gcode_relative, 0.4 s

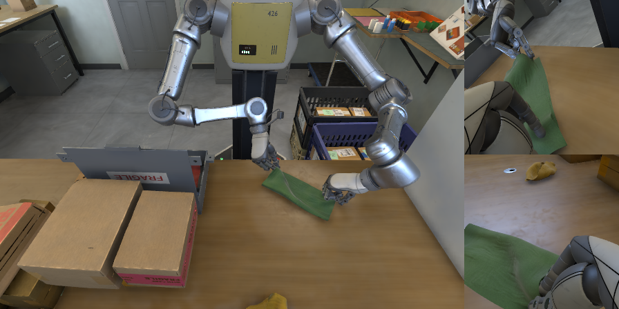R 486 68 30, 5 58 -82, 87 -42 -24, 0, tips 17 43 135, 18 57 136, 7 48 68, -11 46 60. L 612 252 17, 1 3 -100, 40 91 3, 16, tips 15 -28 134, 16 -73 135, 7 -47 81, -11 -43 71. Base. Camera 1099 -71 682, -72 -3 -69, -3 100 -1

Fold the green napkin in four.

T1 G91 G1 X-8.9 Y2.1 Z-2.4 A0.8 B1.6 C1.5 S0.0
T2 G91 G1 X0.0 Y0.0 Z0.0 A0.0 B0.0 C0.0 S16.9
